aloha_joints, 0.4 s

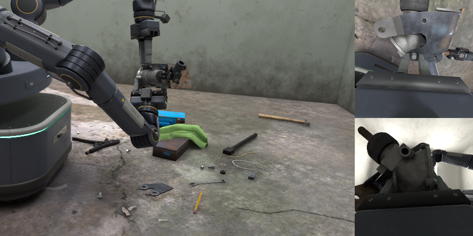R joints 17 104 28 53 -110 -101 18, 528 42 394, -1 67 74, -98 15 -16, 77. L joints 14 50 50 94 -56 60 -88, 506 35 442, 12 -21 -97, 57 -79 24, 22. Torso joints 10. Camera 612 -1168 612, 1 96 -28, 100 2 9
[0.238, 0.872, 0.879, 1.639, -0.980, 1.048, -1.537, 0.20, 0.301, 1.814, 0.480, 0.926, -1.919, -1.762, 0.315, 0.70, 0.010]

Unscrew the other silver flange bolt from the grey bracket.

[0.238, 0.876, 0.875, 1.641, -0.984, 1.041, -1.535, 0.20, 0.293, 1.805, 0.481, 0.921, -1.928, -1.767, 0.301, 0.61, 0.011]
